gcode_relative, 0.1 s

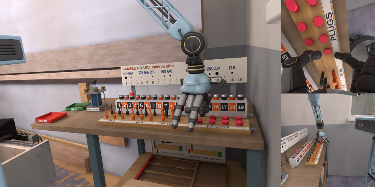R 358 -645 41, 2 -1 -100, -84 55 -3, 36, tips 0 -31 158, 30 124 157, 0 29 160, -30 125 157. Base. Camera -398 -556 311, 97 16 -20, 14 -98 -10

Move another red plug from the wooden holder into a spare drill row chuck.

G91 G1 X0.1 Y-0.3 Z-4.1 A0.0 B0.0 C0.0 S26.8
